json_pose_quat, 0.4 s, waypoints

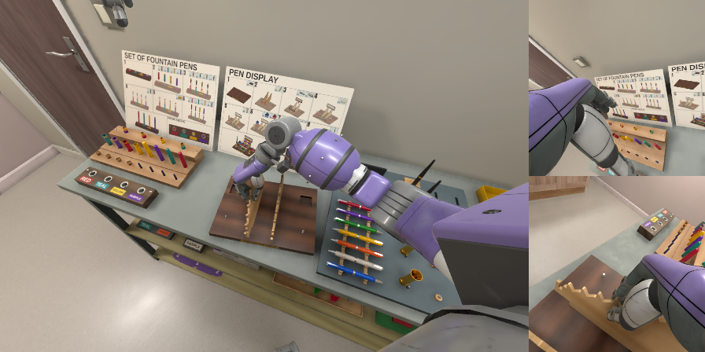R 438 -118 79, -20 -6 -98, 40 91 -13, 0, tips 15 40 124, 21 55 126, 4 53 125, -12 51 121. L 574 32 505, 0 0 -100, -100 0 0, 96, tips 15 12 123, 21 -106 124, 4 -106 125, -13 -107 122. Base. Head -21 50. Camera 100 -28 590, 60 -23 -77, -36 -93 0
{"right": {"position": [0.438, -0.118, 0.079], "rotation": [0.090, -0.211, -0.972, 0.049], "gripper": 0.000, "thumb": [0.015, 0.040, 0.124], "index": [0.021, 0.055, 0.126], "middle": [0.004, 0.053, 0.125], "ring": [-0.012, 0.051, 0.121]}, "left": {"position": [0.574, 0.032, 0.505], "rotation": [0.001, 0.707, -0.707, 0.001], "gripper": 0.096, "thumb": [0.015, 0.012, 0.123], "index": [0.021, -0.106, 0.124], "middle": [0.004, -0.106, 0.125], "ring": [-0.013, -0.107, 0.122]}, "base": [0.000, 0.000, 0.000], "head": [-0.367, 0.873]}

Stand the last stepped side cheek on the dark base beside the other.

{"right": {"position": [0.440, -0.118, 0.076], "rotation": [0.111, -0.200, -0.973, 0.040], "thumb": [0.017, 0.079, 0.100], "index": [0.019, 0.027, 0.110], "middle": [0.005, 0.041, 0.119], "ring": [-0.011, 0.046, 0.119]}, "left": {"rotation": [0.001, 0.707, -0.707, 0.002]}, "head": [-0.366, 0.871]}
